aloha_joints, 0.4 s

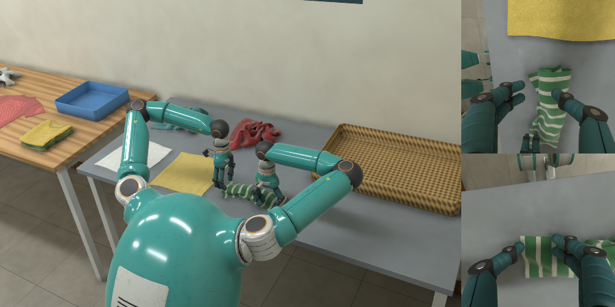R joints 125 61 -78 121 102 -85 1, 421 -84 35, 0 1 -100, 7 100 1, 42, tips 0 -30 145, 12 29 146, -12 29 146. L joints 146 64 -101 118 -66 75 78, 432 100 69, -1 -1 -100, 100 1 -1, 41, tips 0 30 145, 12 -29 146, -12 -29 146. Torso joints 331. Base. Camera -714 -715 1153, 68 47 -56, 50 -86 -10
[2.557, 1.120, -1.756, 2.058, -1.153, 1.311, 1.363, 0.33, 0.000, 0.030, 0.145, 0.012, -0.029, 0.146, -0.012, -0.029, 0.146, 2.178, 1.067, -1.367, 2.110, 1.777, -1.491, 0.019, 0.34, 0.000, -0.030, 0.145, 0.012, 0.029, 0.146, -0.012, 0.029, 0.146, 0.331, 0.000, 0.000, 0.000]

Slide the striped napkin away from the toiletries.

[2.556, 1.120, -1.756, 2.058, -1.153, 1.311, 1.363, 0.32, 0.000, 0.030, 0.145, 0.012, -0.029, 0.147, -0.012, -0.029, 0.147, 2.152, 1.062, -1.379, 2.117, 1.744, -1.473, 0.022, 0.34, 0.000, -0.031, 0.145, 0.012, 0.030, 0.146, -0.012, 0.029, 0.147, 0.331, 0.000, 0.000, 0.000]
